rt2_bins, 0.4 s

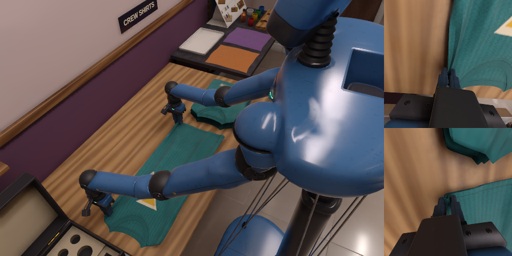R 638 -298 27, -10 0 -99, -99 0 10, 17. L 636 320 26, -10 0 -99, -99 0 10, 7. Base. Camera -8 702 1144, 35 -62 -70, -89 -46 -3

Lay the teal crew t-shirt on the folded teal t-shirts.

0 128 128 127 128 128 128 196 128 128 128 128 128 128 195 128 128 128
